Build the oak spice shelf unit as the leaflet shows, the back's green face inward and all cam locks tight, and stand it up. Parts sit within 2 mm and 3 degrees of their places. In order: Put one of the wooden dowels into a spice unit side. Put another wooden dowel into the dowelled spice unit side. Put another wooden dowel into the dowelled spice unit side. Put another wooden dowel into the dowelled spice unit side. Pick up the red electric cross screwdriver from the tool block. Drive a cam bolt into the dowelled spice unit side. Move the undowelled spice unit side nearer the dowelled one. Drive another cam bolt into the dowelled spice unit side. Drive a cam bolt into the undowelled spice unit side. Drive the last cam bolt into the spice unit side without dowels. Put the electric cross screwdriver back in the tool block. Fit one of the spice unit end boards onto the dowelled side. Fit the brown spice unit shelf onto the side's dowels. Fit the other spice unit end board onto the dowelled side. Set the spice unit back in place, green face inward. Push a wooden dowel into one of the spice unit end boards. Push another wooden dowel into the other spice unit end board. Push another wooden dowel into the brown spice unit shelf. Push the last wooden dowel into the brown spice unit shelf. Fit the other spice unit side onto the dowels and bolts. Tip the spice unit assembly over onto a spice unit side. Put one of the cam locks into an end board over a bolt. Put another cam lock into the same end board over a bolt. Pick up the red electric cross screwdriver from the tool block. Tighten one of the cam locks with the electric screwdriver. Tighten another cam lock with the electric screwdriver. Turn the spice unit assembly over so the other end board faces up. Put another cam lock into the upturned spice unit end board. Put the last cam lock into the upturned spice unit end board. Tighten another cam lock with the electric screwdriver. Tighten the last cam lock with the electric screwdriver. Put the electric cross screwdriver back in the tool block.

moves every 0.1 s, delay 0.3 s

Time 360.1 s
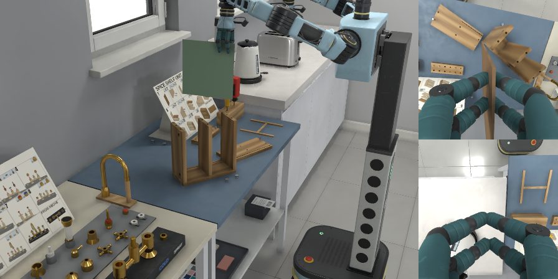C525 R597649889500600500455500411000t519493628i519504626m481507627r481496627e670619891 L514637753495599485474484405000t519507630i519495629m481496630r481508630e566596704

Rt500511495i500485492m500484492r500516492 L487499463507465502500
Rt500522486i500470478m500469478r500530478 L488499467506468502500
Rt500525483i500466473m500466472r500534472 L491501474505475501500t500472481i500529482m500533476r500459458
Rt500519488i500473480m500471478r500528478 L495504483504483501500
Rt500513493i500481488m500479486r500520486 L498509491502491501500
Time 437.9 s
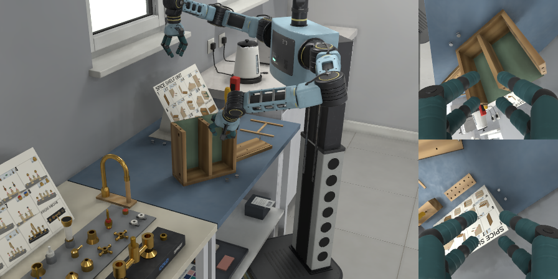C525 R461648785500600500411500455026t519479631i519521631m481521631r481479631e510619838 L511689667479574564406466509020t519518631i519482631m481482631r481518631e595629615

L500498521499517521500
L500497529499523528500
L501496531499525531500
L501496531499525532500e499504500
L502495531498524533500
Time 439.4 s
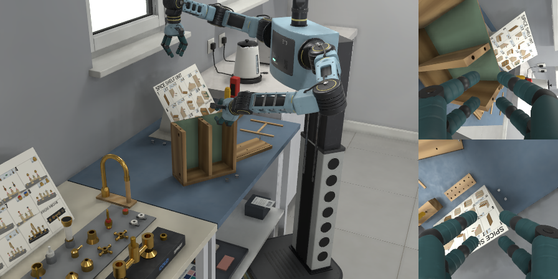C525 R461649785500600500411500455026t519479631i519521631m481521631r481479631e510619837 L512684698464550579513419557020t519518631i519482631m481482631r481518631e595636616

L510495531492513537500
L511496531491512538500
L511497531490511538500e492512505
L512497531490510538500
L512497531489508538500e482502504
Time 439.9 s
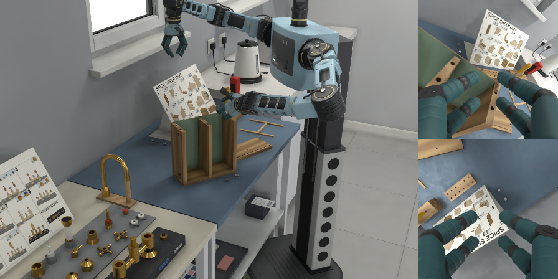C525 R461648785500600500411500455026t519479631i519521631m481521631r481479631e510619837 L515682712457537582563448557020t519518631i519482631m481482631r481518631e594642617

L512498531490507538500e468488504
L512498529490507536500e463484505
L511500526490506532500e465488507
R501499500 L507504521492504524500e474499508
L504508517495503516500e479505509
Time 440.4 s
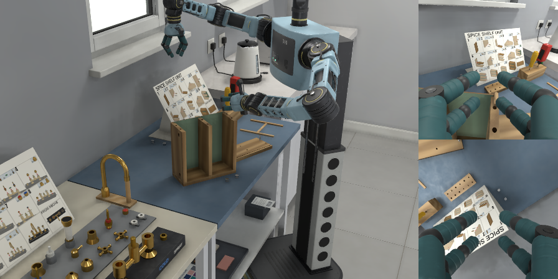C525 R461648785500600500411500455026t519479631i519521631m481521631r481479631e510619837 L519681725450524583586500551020t519518631i519482631m481482631r481518631e589644619

L501512513497502508500
L499515511
L497516510
L496516509
L497511506
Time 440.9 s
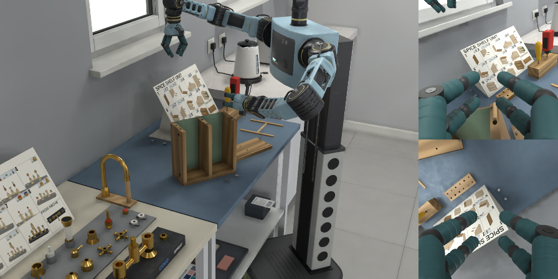C525 R461648785500600500411500455026t519479631i519521631m481521631r481479631e510619837 L520684733449517584584529546020t519518631i519482631m481482631r481518631e577643622

L500506503500500500500
hold
hold
hold
L501499500
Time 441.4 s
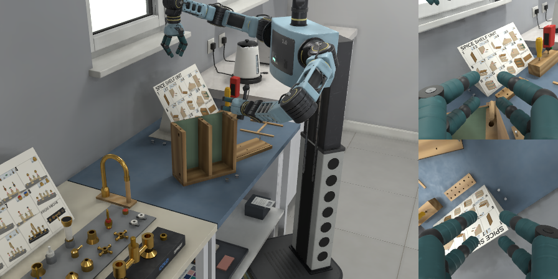C525 R461648785500600500411500455026t519479631i519521631m481521631r481479631e510619837 L519689736449517584584529545020t519518631i519482631m481482631r481518631e573647625

hold
L501500500
L502504499
L503509498
L503512498
L503511499
L502509499
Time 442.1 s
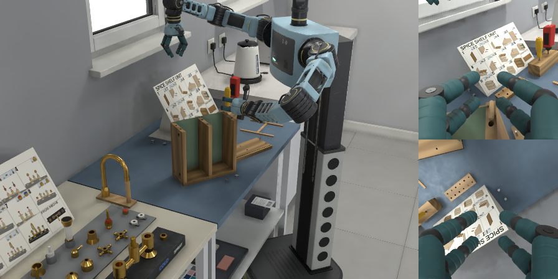C525 R461648785500600500411500455026t519479631i519521631m481521631r481479631e510619837 L519689736449517584584529545020t519518631i519482631m481482631r481518631e573647625

L502508499
hold
hold
L501500500
hold
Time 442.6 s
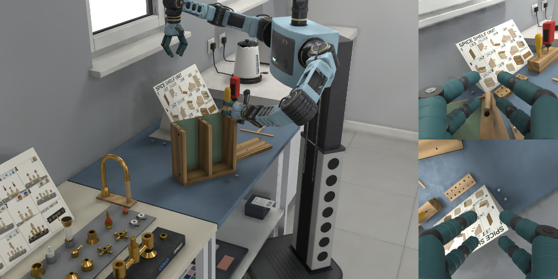C525 R461648785500600500411500455026t519479631i519521631m481521631r481479631e510619837 L519694735449517584584529545020t519518631i519482631m481482631r481518631e573650626

hold
Lt500495500i500505500m500504500r500496500
hold
Lt500495500i500505500m500504500
L502500500t500495500i500505500m500504500r500496500
Lt500495500i500505500m500504500
Lt500495500i500505500m500504500r500496500
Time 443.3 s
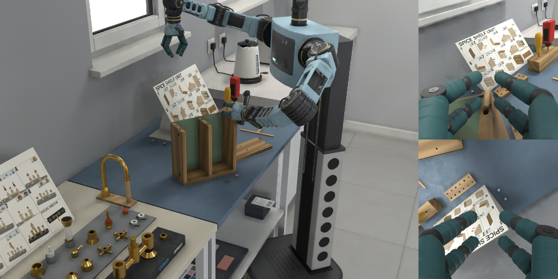C525 R461648785500600500411500455026t519479631i519521631m481521631r481479631e510619837 L519694735449517584584529545012t519514631i519486631m481485631r481515631e573650626

Lt500495500i500505500m500504500r500496500
Lt500495500i500505500m500504500
Lt500499499i500502499m500501499r500499499
Lt500497498i500506497m500506497r500494497
Lt500498498i500504497m500504498r500496498
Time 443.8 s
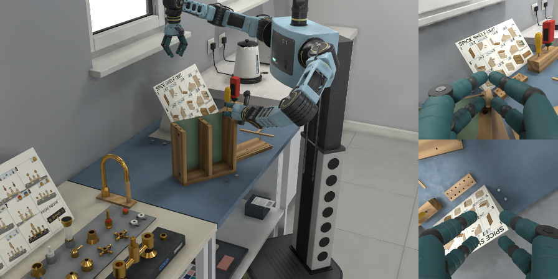C525 R461648785500600500411500455026t519479631i519521631m481521631r481479631e510619837 L519694735449517584584529545000t519507631i519492631m481489631r481511631e573650626

Lt500498499
hold
Li500503499
hold
hold
hold
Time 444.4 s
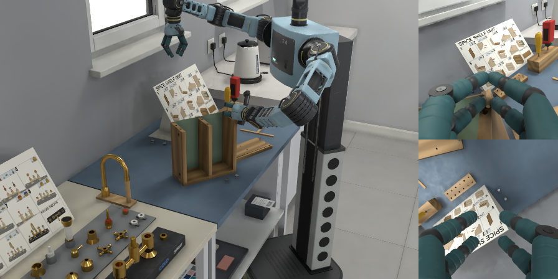C525 R461648785500600500411500455026t519479631i519521631m481521631r481479631e510619837 L519694735449517584584529545000t519506630i519493630m481490631r481510630e573650626

hold
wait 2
L501498500
L501497500
L501496500
L500495499
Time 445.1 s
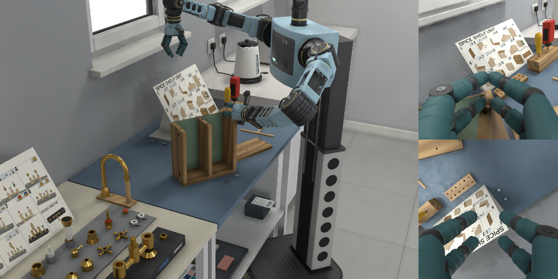C525 R461648785500600500411500455026t519479631i519521631m481521631r481479631e510619837 L519694735449517584584529545000t519506630i519493630m481490631r481510630e573650626

L500494499
L499494499
hold
hold
hold
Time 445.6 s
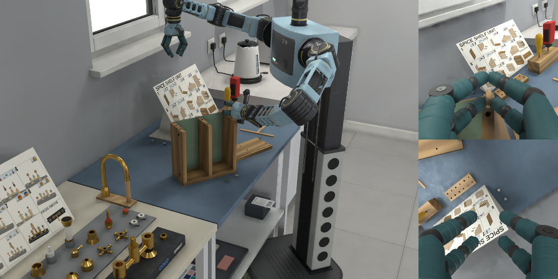C525 R461648785500600500411500455026t519479631i519521631m481521631r481479631e510619837 L519693735449517584584529545000t519506630i519493630m481490631r481510630e574649626

hold
L502492500
L501485500
L501481499497502500500
L500481499494504499500
L499485500488510497500e482461499
